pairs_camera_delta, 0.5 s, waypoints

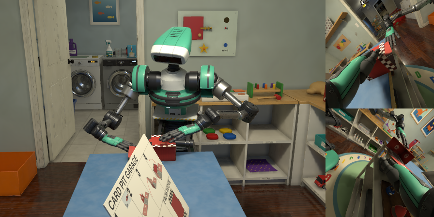R -211 248 1623, 26 95 20, 94 -20 -27, 30, tips 55 104 74, 27 144 96, 5 153 102, -18 145 98, -39 123 85. L 79 186 1531, -30 94 17, 92 24 30, 30, tips 55 -104 75, 27 -144 97, 4 -154 101, -18 -145 98, -39 -119 90. Camera 1366, 0 -97 -26

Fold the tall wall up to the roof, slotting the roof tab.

R: position x=+10 y=-31 z=-49 rotation rx=-0.1 ry=-4.3 rz=-0.8 thumb thumb_x=+0 thumb_y=+1 thumb_z=+0 middle middle_x=+0 middle_y=+0 middle_z=+0 ring ring_x=+0 ring_y=+0 ring_z=-1 little little_x=+0 little_y=+0 little_z=+0 | L: position x=+1 y=+5 z=+2 rotation rx=+0.8 ry=+0.5 rz=-1.3 grip=-16 thumb thumb_x=+0 thumb_y=+0 thumb_z=+0 index index_x=+0 index_y=+3 index_z=+3 middle middle_x=+1 middle_y=+6 middle_z=+7 ring ring_x=+0 ring_y=+3 ring_z=+3 little little_x=+0 little_y=-1 little_z=-2
